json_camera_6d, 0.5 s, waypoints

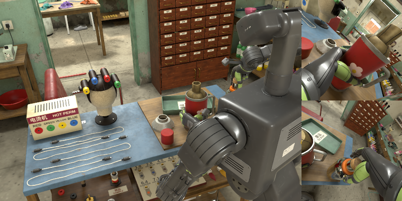R 399 -62 1281, 6 85 52, 0 -52 86, 75, tips 15 2 125, 24 92 126, 6 92 126, -10 40 61, -22 40 55. L 217 58 1332, 44 -30 85, 90 21 -39, 96, tips 19 12 123, 22 -109 123, 4 -103 126, -12 -103 122, -28 -104 102. Base. Camera 859, -5 -85 -53
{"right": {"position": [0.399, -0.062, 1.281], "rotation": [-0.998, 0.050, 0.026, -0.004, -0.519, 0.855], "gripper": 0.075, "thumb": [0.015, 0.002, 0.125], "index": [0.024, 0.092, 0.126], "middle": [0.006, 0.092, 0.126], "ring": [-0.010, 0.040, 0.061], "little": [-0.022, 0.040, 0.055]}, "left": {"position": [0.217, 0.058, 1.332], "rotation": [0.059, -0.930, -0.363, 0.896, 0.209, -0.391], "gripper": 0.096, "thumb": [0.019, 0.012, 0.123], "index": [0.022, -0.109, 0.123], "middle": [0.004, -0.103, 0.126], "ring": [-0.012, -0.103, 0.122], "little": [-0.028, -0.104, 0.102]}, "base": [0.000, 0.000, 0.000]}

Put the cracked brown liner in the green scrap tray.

{"right": {"position": [0.385, -0.137, 1.234], "rotation": [-0.998, 0.050, 0.026, -0.004, -0.519, 0.855], "gripper": 0.075, "thumb": [0.015, 0.002, 0.125], "index": [0.024, 0.092, 0.126], "middle": [0.006, 0.092, 0.126], "ring": [-0.010, 0.040, 0.065], "little": [-0.022, 0.039, 0.059]}, "left": {"position": [0.217, 0.060, 1.333], "rotation": [0.047, -0.933, -0.356, 0.896, 0.198, -0.398], "gripper": 0.088, "thumb": [0.020, -0.039, 0.125], "index": [0.021, -0.079, 0.129], "middle": [0.003, -0.084, 0.126], "ring": [-0.011, -0.095, 0.123], "little": [-0.028, -0.104, 0.102]}, "base": [0.000, 0.000, 0.000]}
